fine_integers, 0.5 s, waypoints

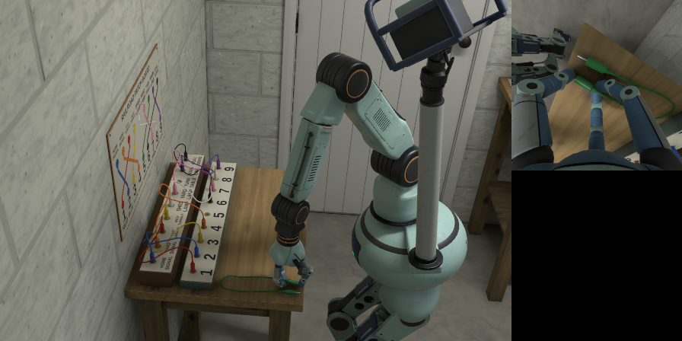R 268 244 17, 1 0 -100, 100 -1 1, 22, tips 0 -45 147, 6 3 146, -5 3 145. Base. Camera 253 1469 1239, 7 -82 -57, -100 -9 2
26849,24448,1669,22227,22050,136,2221,0,-4469,14680,593,312,14561,-524,277,14523,0,0,0

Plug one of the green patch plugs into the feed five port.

26858,24253,1642,22907,22722,-1654,2214,0,-4510,14715,493,312,14561,-520,306,14489,13,-1,0
